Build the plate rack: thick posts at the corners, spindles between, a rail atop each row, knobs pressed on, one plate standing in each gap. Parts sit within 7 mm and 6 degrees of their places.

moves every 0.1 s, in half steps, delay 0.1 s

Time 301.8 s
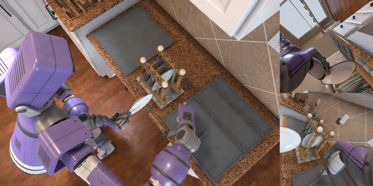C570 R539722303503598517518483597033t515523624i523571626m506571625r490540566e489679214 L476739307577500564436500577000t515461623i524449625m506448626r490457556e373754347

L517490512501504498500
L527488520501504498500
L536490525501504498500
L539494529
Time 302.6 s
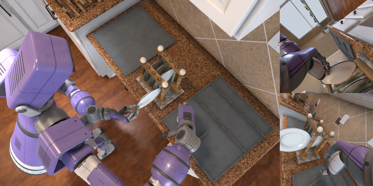C570 R539722303503598517518483597033t515523624i523571626m506571625r490540566e489679214 L487736315579499562438501579000t515461623i524449625m507448626r490457556e380752353

hold
hold
hold
L513508507506500494500
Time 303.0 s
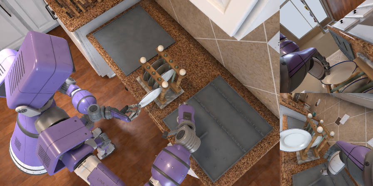C570 R539722303503598517518483597033t515523624i523571626m506571625r490540566e489679214 L488736316579499561439501579000t515461623i524449625m507448626r490457556e381751354

L526514516511498487500e509498505
L544514526510498489500
L554508534506498494500
L560502540503496497500
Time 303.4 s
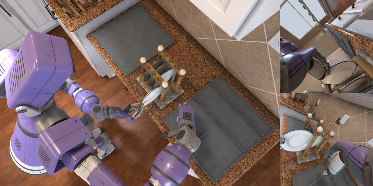C570 R539722303503598517518483597033t515523624i523571626m506571625r490540566e489680214 L493738319578492562438500578000t515461623i524449625m507448626r490457556e383751354

L561502543501496498500
L554506538500496500500
L547508534500496500500e533486503
L541512529502490501500e530488494
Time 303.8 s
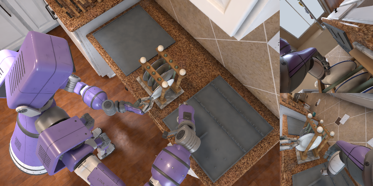C570 R539722303503598517518483597033t515523624i523571626m506571625r490540566e489680214 L505739328576490564435500576000t515461623i524449625m507448626r490457556e391748355

L536514525502486501500e529490483
L526518518502486501500e523494483
L518516510502490501500e520494490
L509514505500494500500e513494500
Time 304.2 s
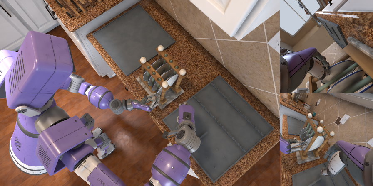C570 R539722303503598517518483597033t515523624i523571626m506571625r490540566e489679214 L513742334570490570429499571000t515461623i524449625m507448626r490457556e397746353

L503512503e508494507
Le504496506
hold
hold
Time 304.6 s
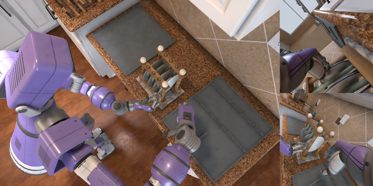C570 R539722303503598517518483597033t515523624i523571626m506571625r490540566e489680214 L514745334568490572427499569000t515461623i524449625m506449625r490457556e399745353

hold
Lt503477490i497512495m498514492
Lt501500500i500501500m500501500
Lt500501500i500499500m500499500
L500502500t499501500i499498500m499498500
Lt500501499i500498499m500498499
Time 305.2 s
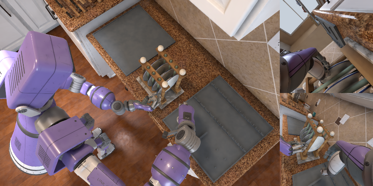C570 R539722303503598517518483597033t515523624i523571626m506571625r490540566e489680214 L514745334568490572427499569001t515464624i525448626m507447626r490457556e399745353

Lt500501499i500497499m500498499
Lt500505500i500492500m500493500r500502504
Lt500505501r500503506
Lt500503501r500503507
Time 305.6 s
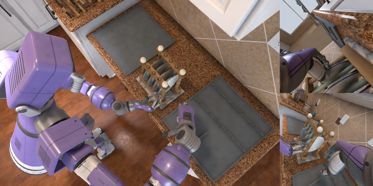C570 R539722303503598517518483597033t515523624i523571626m506571625r490540566e489680214 L514745334568490572427499569010t515467623i524442625m507442625r490458558e399745353

Lt500499501r500501506
L497500497
L491500490i499498501e499498504
L480500478i499499500r500500501e499498508
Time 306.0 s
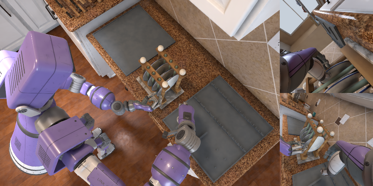C570 R539722303503598517518483597033t515523624i523571626m506571625r490540566e489680214 L513745334568490572427499569013t515468624i524439625m507439626r490460565e399745353

L472498467e499498510
L460496469499502502500t500505500i500496500m499494500r500500501e489504513
L449490482t500511500i500490500m499489500e472508520
L437486499497504503500t500513500i500488500m500487500
